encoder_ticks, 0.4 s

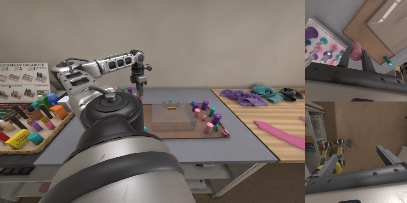R joints 17 136 2 97 138 -104 6, 281 -412 1223, 0 0 -100, 0 -100 0, 110. L joints 89 121 -86 97 91 -94 -12, 169 623 952, 0 0 -100, 21 -98 0, 31. Torso joints 385. Base. Head 71 36. Camera 68 83 1274, 26 77 -58, 95 -32 0
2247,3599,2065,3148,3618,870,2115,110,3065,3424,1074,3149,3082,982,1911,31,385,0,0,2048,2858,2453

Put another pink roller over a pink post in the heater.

2245,3601,2068,3143,3620,866,2113,110,3041,3423,1132,2942,3071,941,1707,0,382,0,0,2048,2858,2453
